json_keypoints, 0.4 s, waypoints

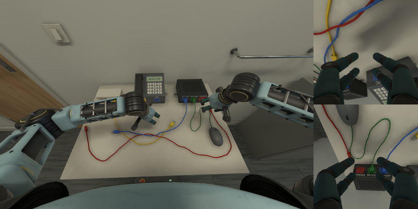R 426 -280 140, 34 -4 -94, 1 100 -4, 44, tips 19 -30 131, 19 30 131, -19 30 131, -19 -30 131. L 414 24 85, 32 -19 -93, 56 83 3, 28, tips 19 22 131, 19 -22 131, -19 -21 131, -19 22 131. Base. Head -2 53. Camera 127 -3 571, 60 -2 -80, -3 -100 0
{"right": {"points": [385.0, -274.6, 252.7, 425.4, -311.3, 141.2, 425.8, -247.9, 138.6], "thumb": [18.6, -29.8, 130.8], "index": [18.6, 29.9, 131.4], "middle": [-18.6, 29.6, 130.9], "ring": [-18.6, -29.9, 131.0]}, "left": {"points": [374.7, 46.1, 196.0, 427.2, 43.5, 85.5, 400.2, 3.9, 84.0], "thumb": [18.6, 21.9, 131.1], "index": [18.6, -22.3, 131.4], "middle": [-18.6, -21.4, 131.2], "ring": [-18.6, 21.5, 131.3]}, "base": [0.0, 0.0, 0.000], "head": [-0.030, 0.925]}

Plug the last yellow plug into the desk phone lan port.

{"right": {"points": [385.0, -275.8, 252.3, 425.6, -312.3, 140.8, 426.0, -248.9, 138.2], "thumb": [18.6, -29.5, 130.8], "index": [18.6, 29.4, 131.4], "middle": [-18.6, 30.5, 131.0], "ring": [-18.6, -30.3, 131.1]}, "left": {"points": [382.0, -69.0, 192.4, 395.4, -47.9, 72.6, 361.6, -82.2, 72.5], "thumb": [18.5, 21.8, 131.1], "index": [18.6, -23.0, 131.3], "middle": [-18.6, -21.8, 131.2], "ring": [-18.6, 21.6, 131.3]}, "head": [-0.032, 0.923]}
